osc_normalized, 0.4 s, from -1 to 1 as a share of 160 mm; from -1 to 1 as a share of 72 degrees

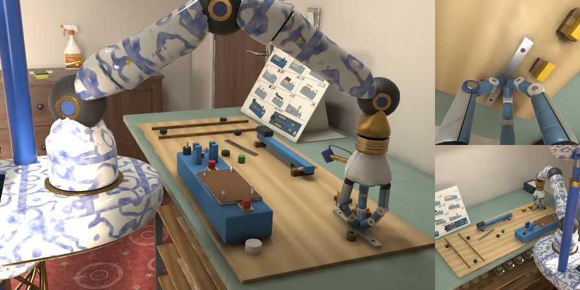R 571 -254 29, -1 0 -100, 100 -6 -1, 4, tips 0 -15 146, 6 4 146, -6 4 146. Base. Camera 13 -951 470, 32 89 -32, 94 -33 2

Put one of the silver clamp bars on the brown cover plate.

[-0.135, 0.102, 0.294, -0.001, -0.002, 0.007, 1.00, 0.000, 0.000, 0.000, -0.007, -0.002, -0.001, 0.007, -0.008, -0.001, 0.000, 0.000, 0.000]
